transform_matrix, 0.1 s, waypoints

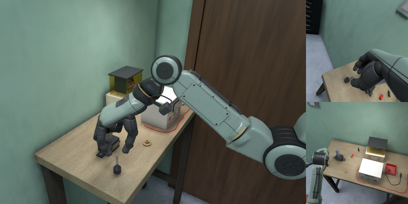R 669 185 96, 0 0 -100, 81 59 0, 26, tips 19 34 149, 31 79 150, 8 79 150, -13 48 79. Camera 359 542 484, 44 -77 -45, -85 -52 6
matrix: -0.591 0.806 0.000 0.669 0.806 0.591 -0.005 0.185 -0.004 -0.003 -1.000 0.096; gripper: 0.026; thumb: 0.019 0.034 0.149; index: 0.031 0.079 0.150; middle: 0.008 0.079 0.150; ring: -0.013 0.048 0.079

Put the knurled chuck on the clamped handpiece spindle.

matrix: -0.588 0.809 0.005 0.670 0.809 0.588 0.002 0.185 -0.001 0.005 -1.000 0.078; gripper: 0.027; index: 0.032 0.078 0.150
